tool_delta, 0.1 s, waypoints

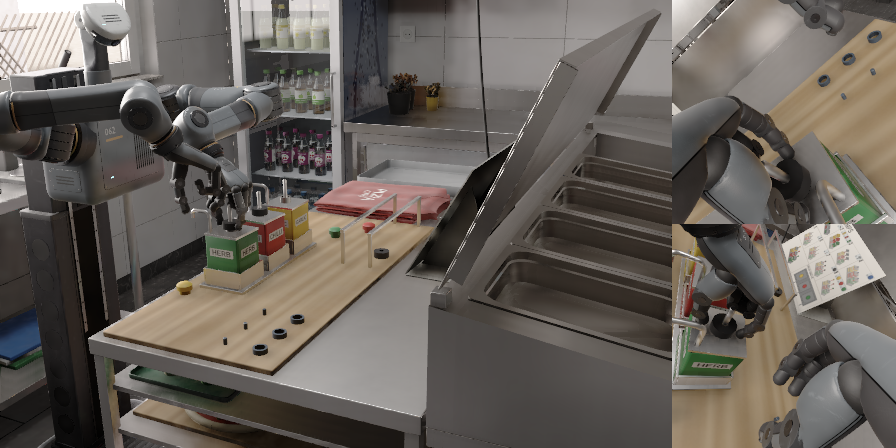R -277 415 1427, -3 100 -1, 88 3 48, 36, tips 17 21 124, 26 73 125, 6 73 125, -13 40 66. L -237 492 1562, 0 100 0, -86 -1 50, 26, tips 16 -17 123, 26 -75 125, 6 -44 67, -13 -42 59. Base. Camera 649, -1 31 95, 100 2 0

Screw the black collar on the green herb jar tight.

R500500500499500501501t500501500i500500500m500500500r500500500 L500502500501499461501t500500500i500501500m500500500r500500500 B500500500
